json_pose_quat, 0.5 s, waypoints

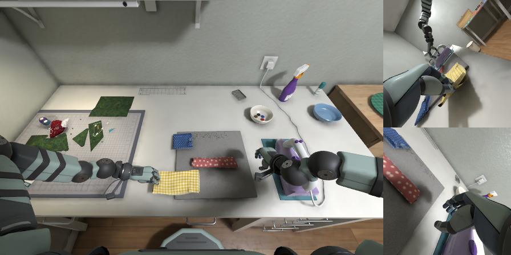R 411 -271 230, 8 0 -100, 100 0 8, 33, tips 12 16 104, 18 63 105, 3 62 105, -11 62 102. L 353 145 165, 1 -42 -91, -3 91 -42, 0, tips 12 -34 106, 19 -42 105, 3 -41 106, -11 -38 102. Base. Head 0 52. Camera 129 0 817, 61 0 -79, 0 -100 0
{"right": {"position": [0.411, -0.271, 0.230], "rotation": [0.030, 0.706, 0.707, 0.027], "gripper": 0.033, "thumb": [0.012, 0.016, 0.104], "index": [0.018, 0.063, 0.105], "middle": [0.003, 0.062, 0.105], "ring": [-0.011, 0.062, 0.102]}, "left": {"position": [0.353, 0.145, 0.165], "rotation": [0.004, -0.015, 0.976, -0.216], "gripper": 0.000, "thumb": [0.012, -0.034, 0.106], "index": [0.019, -0.042, 0.105], "middle": [0.003, -0.041, 0.106], "ring": [-0.011, -0.038, 0.102]}, "base": [0.000, 0.000, 0.000], "head": [0.001, 0.907]}

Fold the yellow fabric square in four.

{"right": {"position": [0.411, -0.270, 0.230], "gripper": 0.034, "thumb": [0.013, 0.017, 0.104], "ring": [-0.011, 0.063, 0.102]}, "left": {"position": [0.353, 0.164, 0.167], "rotation": [0.002, -0.013, 0.980, -0.199], "thumb": [0.014, -0.053, 0.099], "index": [0.016, -0.031, 0.101], "middle": [0.004, -0.034, 0.102]}}
